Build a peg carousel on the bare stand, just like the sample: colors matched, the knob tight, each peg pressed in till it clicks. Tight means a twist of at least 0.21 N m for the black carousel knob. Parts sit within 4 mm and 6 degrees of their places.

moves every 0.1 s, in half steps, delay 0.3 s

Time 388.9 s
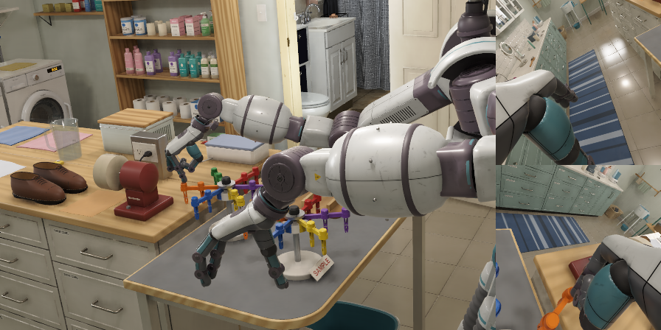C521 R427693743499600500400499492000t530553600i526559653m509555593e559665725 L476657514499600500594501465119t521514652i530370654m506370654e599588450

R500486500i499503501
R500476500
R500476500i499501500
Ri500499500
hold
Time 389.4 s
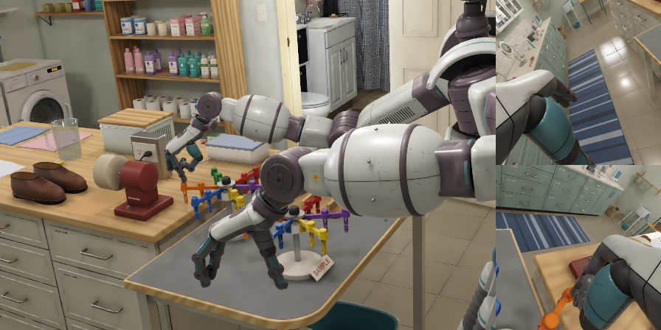C521 R427692743500600500400500492000t530554600i526560654m509555593e559665726 L476658514500600500594500465119t521514652i530370654m506370654e599588450

Ri500499500
R499502497
R504500483
R512496465
R523492436
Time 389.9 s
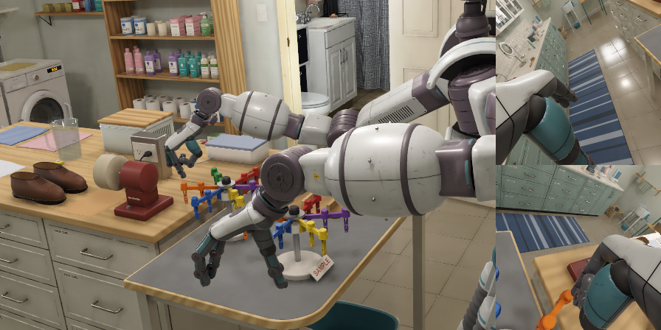C521 R427689743500600500400500492000t530554600i526561654m509555593e559664726 L476657514499600500594501465119t521514652i530370654m506370654e599588450

R528490410
R533494394e526542484
R535498390e526534494
R532506405e522530493
R525516425
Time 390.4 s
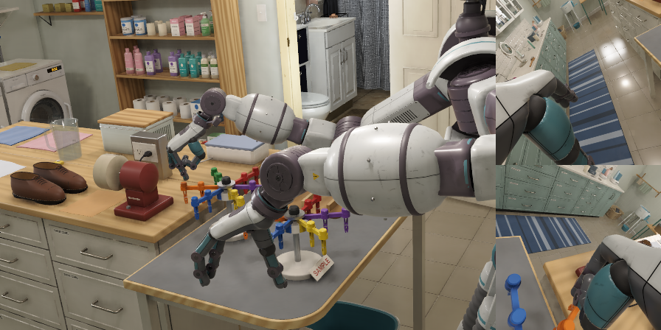C521 R431687732500600501400500492000t530554600i526560654m509555593e562670723 L476657514500600500594500465119t521514652i530370654m506370654e599588450

R514526456
R505530479
R500532493
R501536498498500499500
R500526500
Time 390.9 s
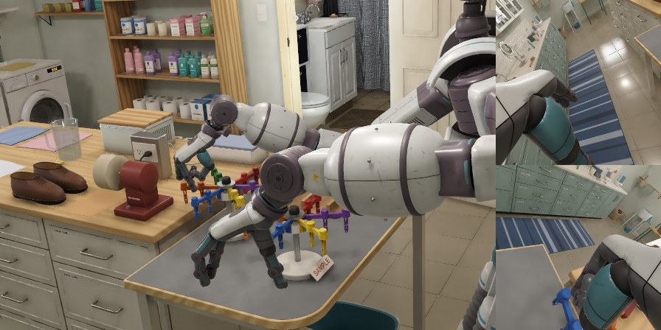C521 R438689710500600501400500492000t530554600i526560654m509555593e567678720 L476657514500600500594500465119t521514652i530370654m506370654e599588450

R502526501
hold
R502524501
R502512501
R502498501i500501500
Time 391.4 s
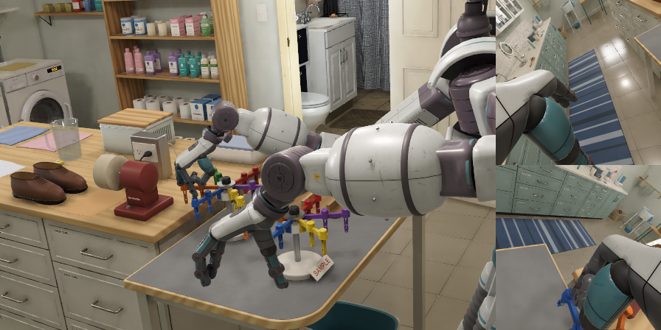C521 R437693709499600500400499492000t530554600i526559653m509555593e568680719 L476657514499600500594501465119t521514652i530370654m506370654e599588450

R500486500i500501500
R499474502
R499474502
hold
R501502498
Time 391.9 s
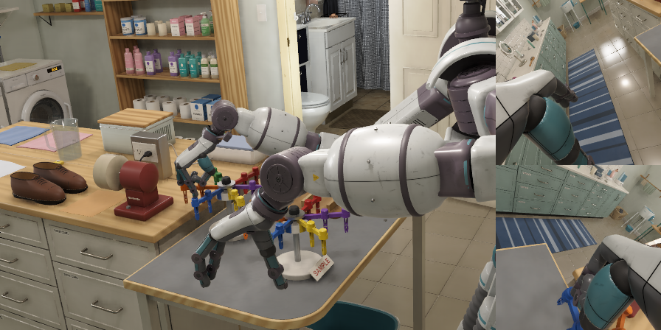C521 R438692709501600500400501492000t530554600i526559653m509555593e568680719 L476658514500600500594500465119t521514652i530370654m506370654e599588450

hold
hold
hold
R507496507
R516490519
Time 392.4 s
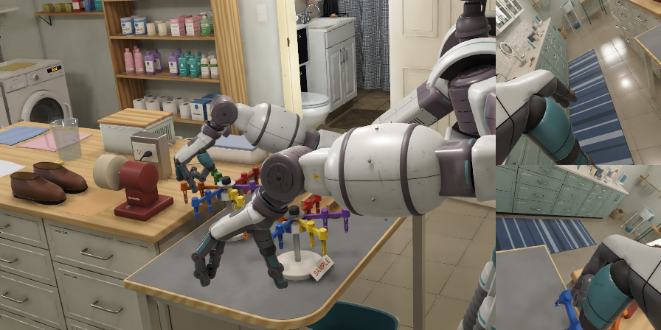C521 R438689709500600500400500492000t530554600i526559653m509555593e567678720 L476657514500600500594500465119t521514652i530370654m506370654e599588450

R533488537
R543492547
R543504547
R532518534
R516526519
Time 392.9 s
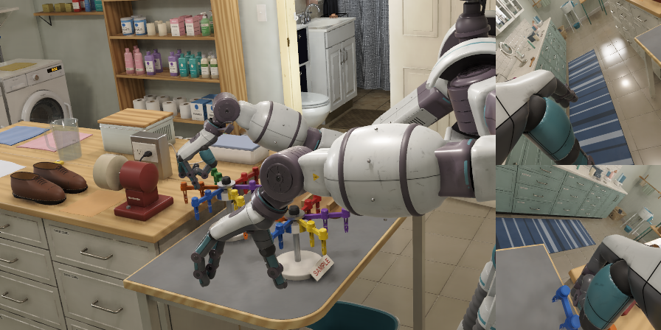C521 R441687713500600500400500492000t530554600i526559653m509555593e569679722 L476657514500600500594500465119t521514652i530370654m506370654e599588450

R505530506
R500534500
R500534500
R500524500i500502501
R502526501
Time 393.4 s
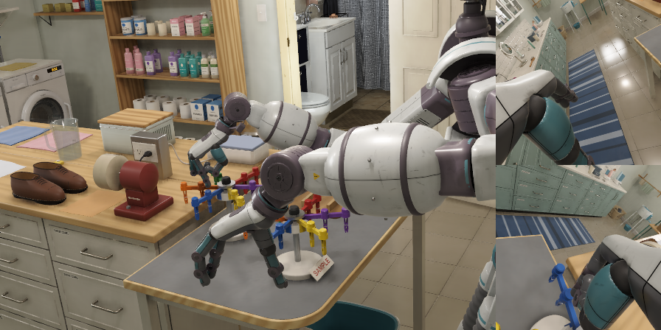C521 R447691720500600500400500492000t530554600i526559653m509555593e576682727 L476657514499600500594500465119t521514652i530370654m506370654e599588450

Ri499503501
R500522500i499502501
R500512500
R502500501
R501486503i500501500
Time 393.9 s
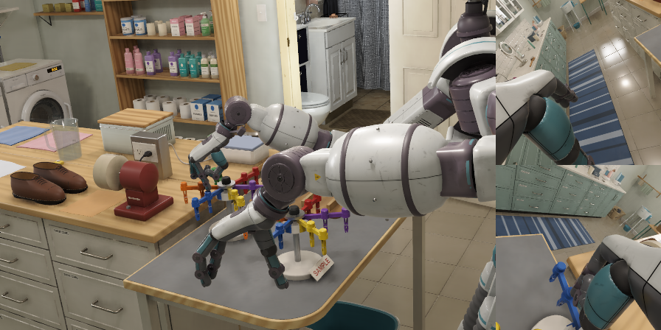C521 R447693720499600499400499492000t530554600i526559653m509555593e577682726 L476657514500600500594500465119t521514652i530370654m506370654e599588450

R499476502
R499476502
hold
hold
hold
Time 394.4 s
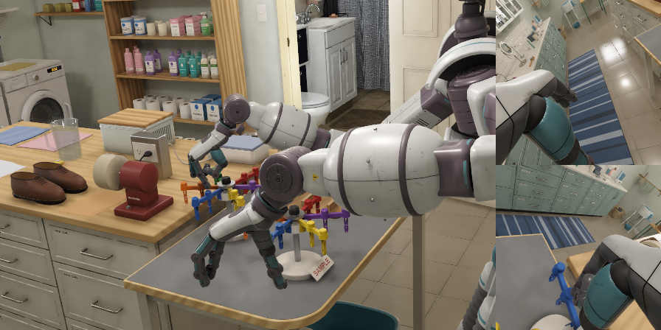C521 R447690720500600500400500492000t530555600i526560653m509555593e576682727 L476657514500600500594500465119t521514652i530370654m506370654e599588450

R515498496
R535494492
R564492486
R583490482
R584502481
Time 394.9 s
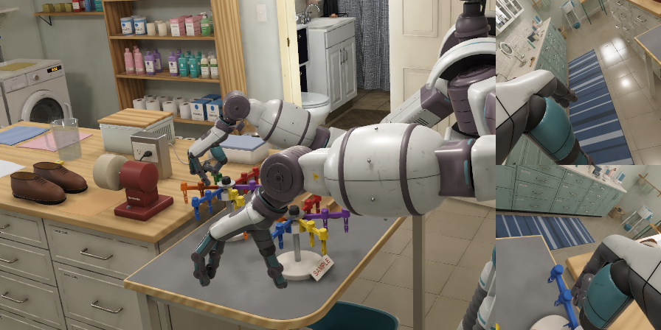C521 R448689720501600500400501492000t530555600i526560653m509555593e576681727 L476657514500600500594500465119t521514652i530370654m506370654e599588450

R568512486
R541524490
R518530495
R504532498
R500532500
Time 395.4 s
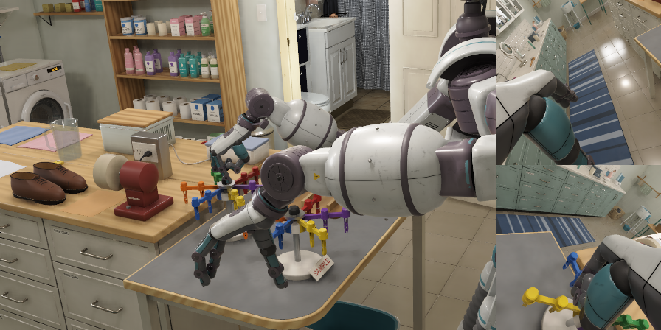C521 R466688716500600500400500492000t530555600i526560653m509555593e590689730 L476657514499600500594501465119t521514652i530370654m506370654e599588450

R500524500i499504502
Ri499504502
R500524500
R499522502i500502501
R499512502
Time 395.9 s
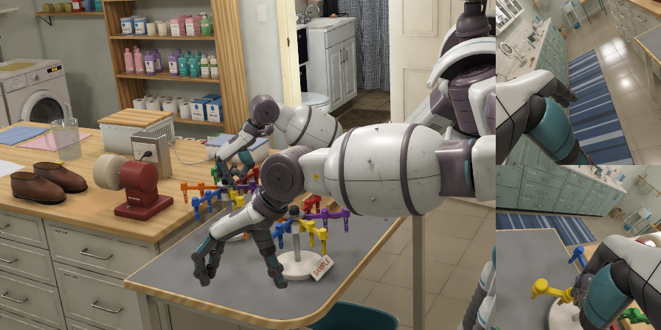C521 R468692715500600500400500492000t530555600i526558653m509555593e593691730 L476657514499600500594501465119t521514652i530370654m506370654e599588450

R500498500
R500486500i499503501
R498474499i499503501
R498476499i500501500
Ri500499500
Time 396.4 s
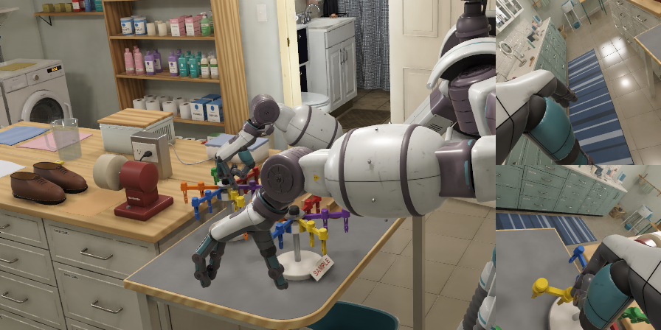C521 R468692715500600499400500492000t530554600i526559653m509555593e593691730 L476658514500600500594500465119t521514652i530370654m506370654e599588450

hold
Ri500499500
R500500500
R504496491
R508490479
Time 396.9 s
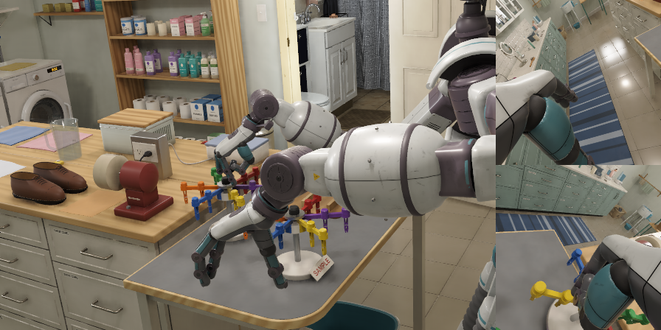C521 R468689715500600500400500492000t530555600i526561654m509555593e591689730 L476657514500600500594500465119t521514652i530370654m506370654e599588450

R515488457
R519490440
R518504442
R514518456
R509528477
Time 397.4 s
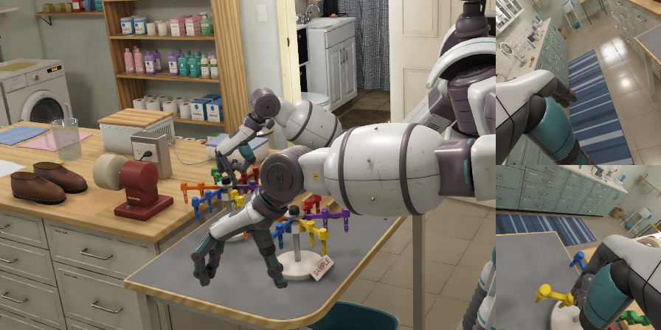C521 R470687711500600500400500492000t530554600i526560654m509555593e591690729 L476657514500600500594500465119t521514652i530370654m506370654e599588450

R503528492
R500532500
R500536500
R500526500
R502524501
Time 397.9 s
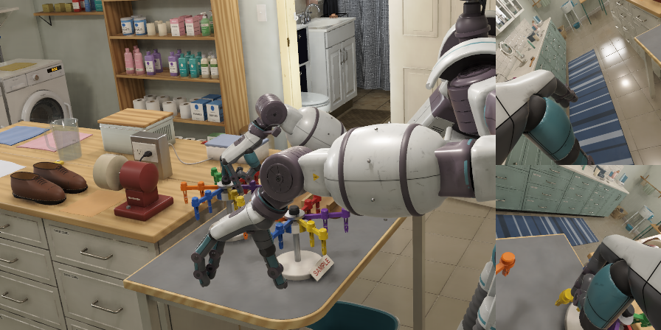C521 R473690702500600500400500492000t530554600i526560654m509555593e593694726 L476657514500600500594500465119t521514652i530370654m506370654e599588450

hold
R500520500
R500508500i500502501
R500494500
R500482500i500503501
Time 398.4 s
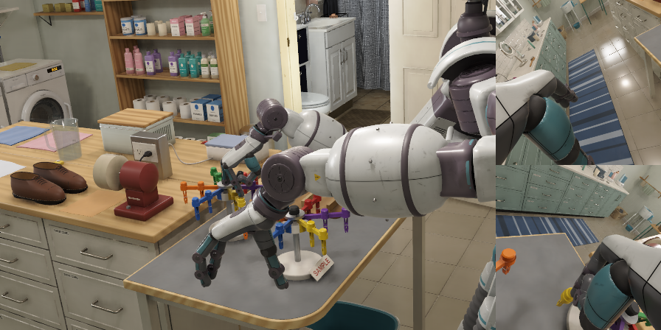C521 R473693702499600500400499492000t530554600i526558653m509555593e595695725 L476657514500600500594500465119t521514652i530370654m506370654e599588450

R498472499
R500474500
Ri500499500
hold
hold
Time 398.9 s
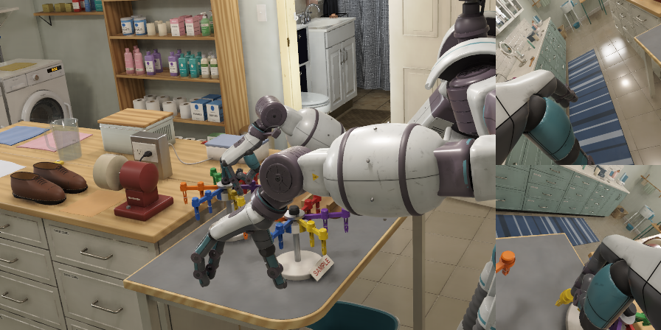C521 R472690702500600500400500492000t530554600i526561654m509555593e593694726 L476657514500600500594500465119t521514652i530370654m506370654e599588450

hold
hold
R511498512
R525494527
R547492552
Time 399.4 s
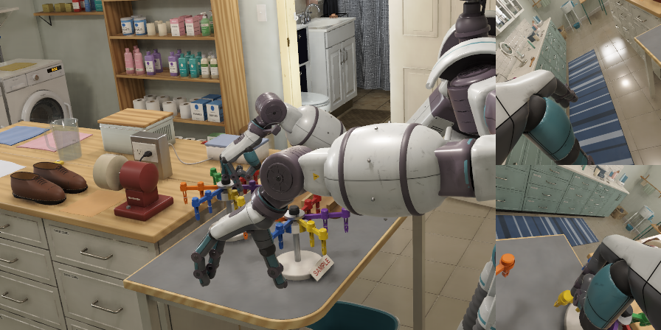C521 R473689702501600500400501492000t530554600i526560654m509555593e593693726 L476657514500600500594500465119t521514652i530370654m506370654e599588450

R565492572
R577494585
R579496586e580500543
R568506574
R553516556
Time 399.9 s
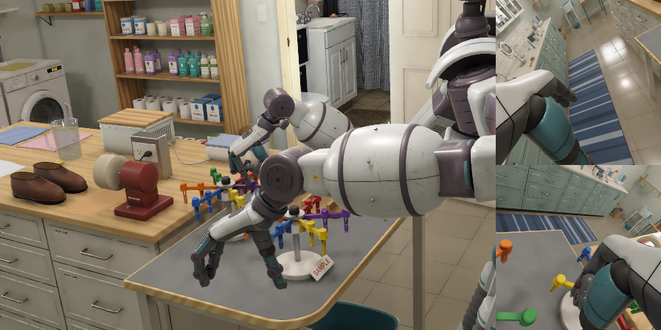C521 R481687711500600500400500492000t530554600i526560654m509555593e601693732 L476657514500600500594500465119t521514652i530370654m506370654e599588450

R532526534
R513530516
R502534504
R500534500
R500524500
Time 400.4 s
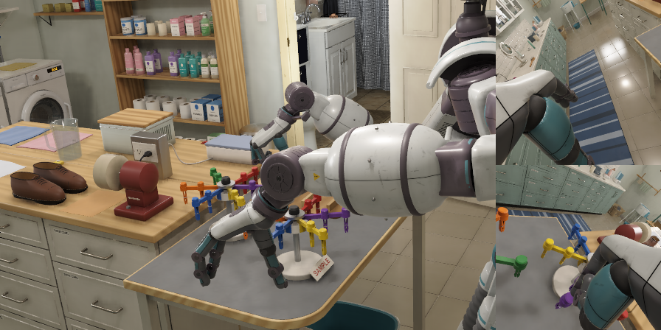C521 R496689728500600500400500491000t530554600i526560654m509555593e618693740 L476657514499600500594501465119t521514652i530370654m506370654e599588450

R500522500
Ri499501500
R500518500
R499506502i499503501
R499494502i499503501
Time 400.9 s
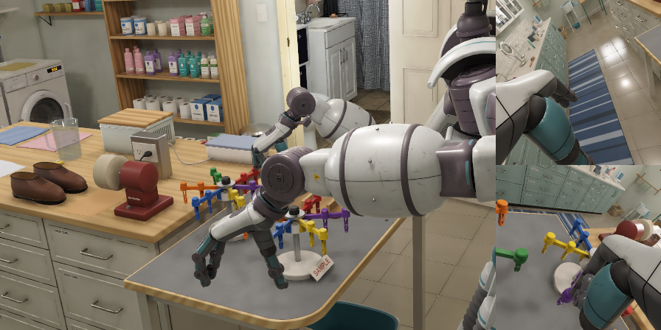C521 R496693728500600500400500492000t530554600i526558653m509555593e620694739 L476657514500600500594500465119t521514652i530370654m506370654e599588450

R500482500i499503501
R500470500
R500476500i500499500
hold
hold
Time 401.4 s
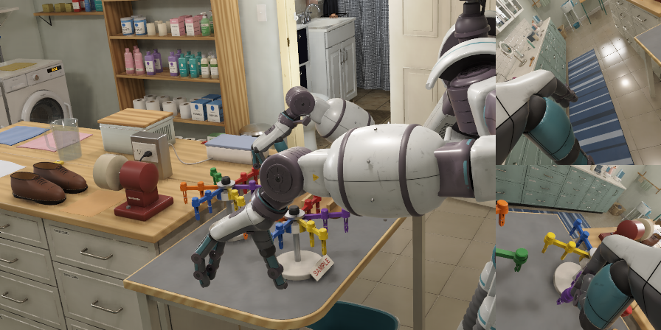C521 R496692728501600500400501491000t530554600i526561654m509555593e619694740 L476658514500600500594500465119t521514652i530370654m506370654e599588450

R500500500i500499500
hold
hold
R500500500
hold
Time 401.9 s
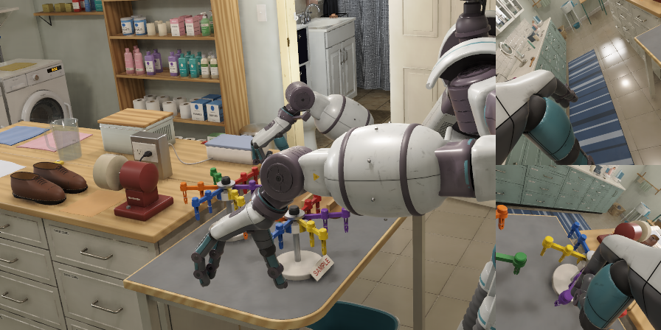C521 R496689728501600500400501491000t530554600i526560654m509555593e618693741 L476657514500600500594500465119t521514652i530370654m506370654e599588450

R500500500
hold
R500500500
hold
R494498501
R484494501
R467490506
R446488511
R438496513
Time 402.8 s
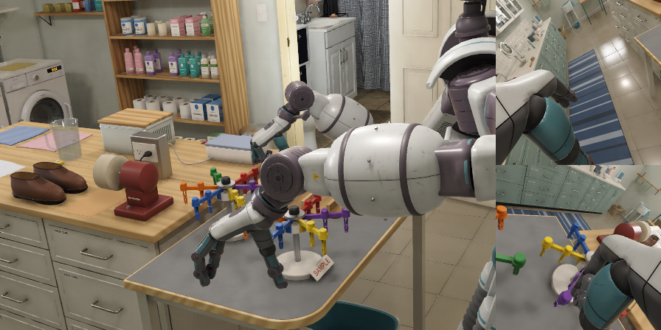C521 R496688728501600500400501491000t530554600i526560654m509555593e617693741 L476657514500600500594500465119t521514652i530370654m506370654e599588450

R447510510
R467522506
R486526503
R499528502e509514487
R502534501
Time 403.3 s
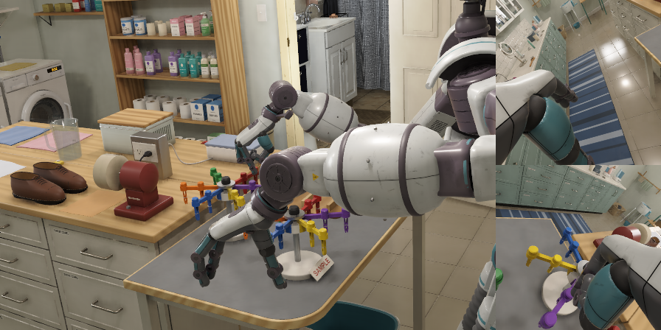C521 R483688731501600500400501491000t530554600i526560654m509555593e607689740 L475657514500600500594500465119t521514652i530370654m506370654e599588450

R500528500
R500522500
Ri500502501
hold
R500514500
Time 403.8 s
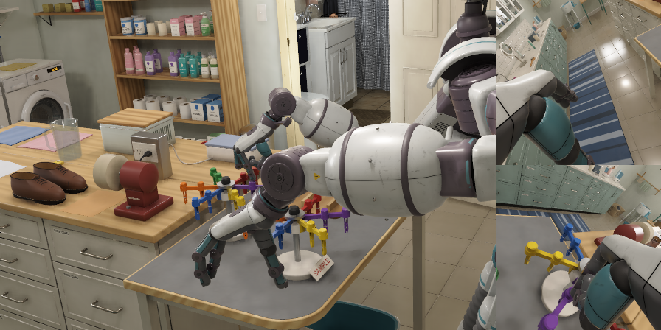C521 R482692731500600500400500492000t530554600i526558653m509555593e607691738 L476657514499600500594501465119t521514652i530370654m506370654e599588450

R501504498i499503501
R501490498
R501478498
R500472500
Ri500499500
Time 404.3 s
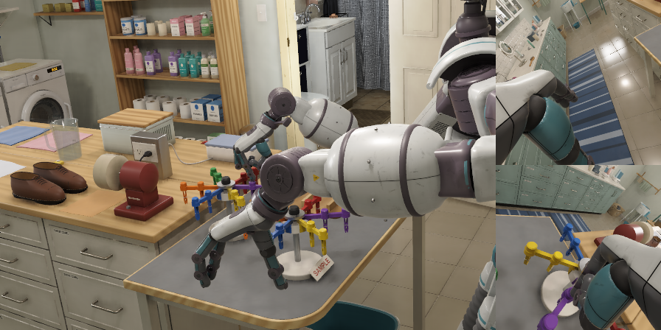C521 R482692731500600499400500492000t530554600i526559653m509555593e607691738 L476658514500600500594500465119t521514652i530370654m506370654e599588450

hold
hold
Ri500499500
R500494500
R500484500
R500468493
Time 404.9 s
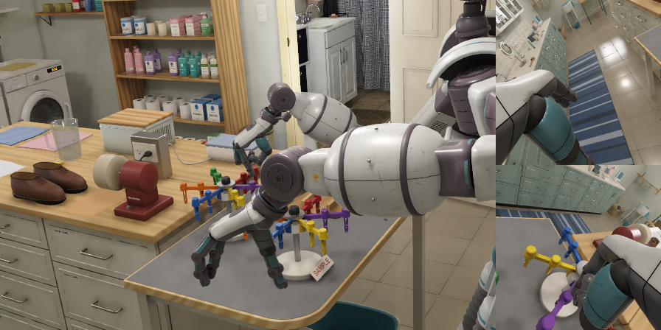C521 R482688731501600500400501492000t530554600i526560654m509555593e606690739 L476657514500600500594500465119t521514652i530370654m506370654e599588450

R499456480
R496448456
R495448426
R494452401
R494454386
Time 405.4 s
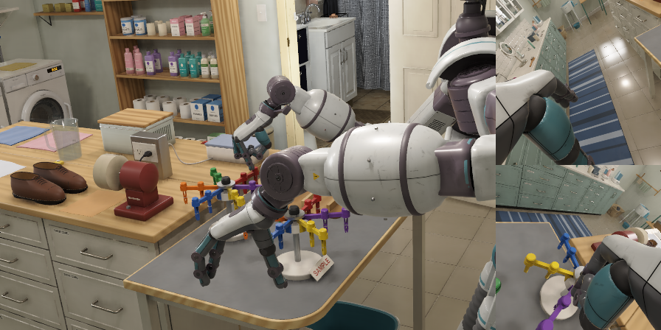C521 R482681728500600500400500492000t530554600i526560654m509555593e603688740 L476657514500600500594500465119t521514652i530370654m506370654e599588450

R495456385
R494460389e441500452
R496466407
R496476432
R497486462
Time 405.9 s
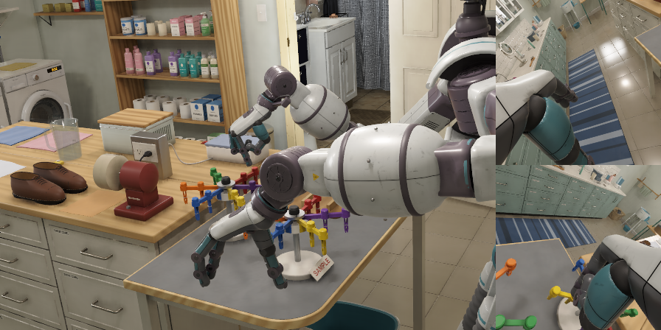C521 R481669702500600500400500492000t530554600i526560654m509555593e591687733 L476657514500600500594500465119t521514652i530370654m506370654e599588450

R499494484
hold
hold
hold
Rt499501502i500504501
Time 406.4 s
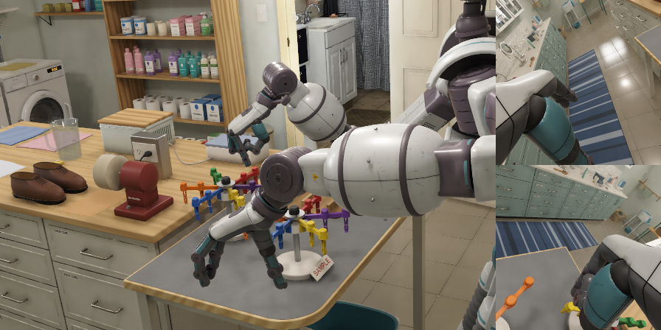C521 R480665690501600500400501492000t530554600i526560654m509555593e583687726 L476657514500600500594500465119t521514652i530370654m506370654e599588450

Rt499499519i498521505m499501514
Rt495480545i497542505m498512538
Rt493446550i499556501m497546556
Rt494439532i504548496m498571544
Rt497454509i504526496m499562521
Rt499477498i505516496m500533503
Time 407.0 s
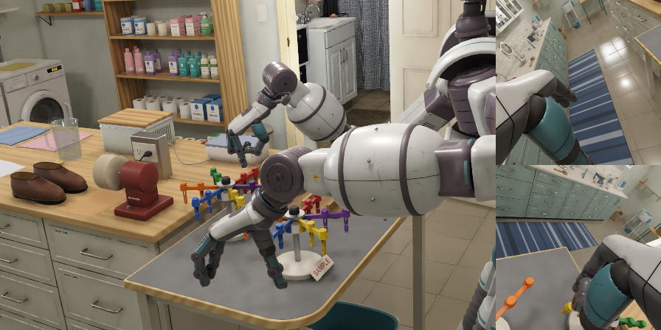C521 R480665690501600500400501492000t528552621i524579658m508555610e582687726 L476657514500600500594500465119t521514652i530370654m506370654e599588450

Rt499491498m500511499
hold
Ri501503499
hold
hold
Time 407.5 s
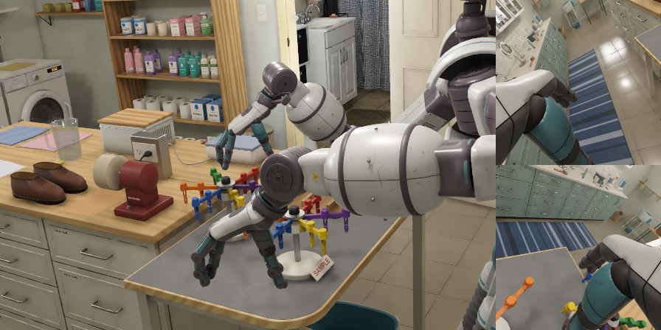C521 R480665690501600500400501492119t522487652i529627654m506629655e582687726 L476657514500600500594500465119t521514652i530370654m506370654e599588450

hold
hold
hold
hold
hold
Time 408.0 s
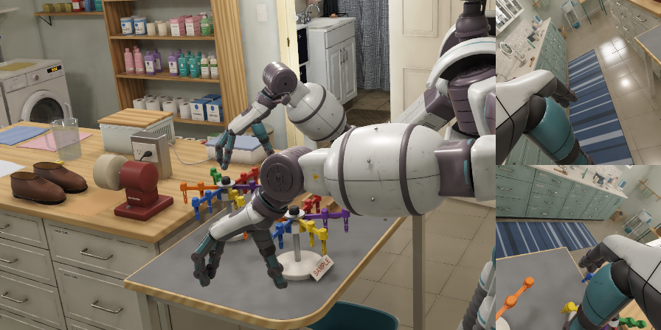C521 R480665690501600500400501492119t521486652i530628654m506630654e582687726 L476657514500600500594500465119t521514652i530370654m506370654e599588450

hold
hold
hold
hold
hold
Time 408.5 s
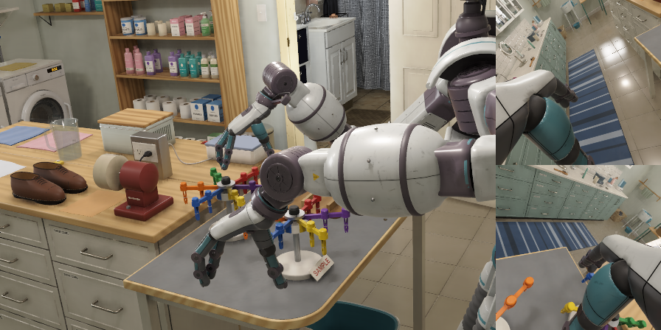C521 R480665690501600500400501492119t521486652i530628654m506630654e582687726 L476657514500600500594500465119t521514652i530370654m506370654e599588450

done
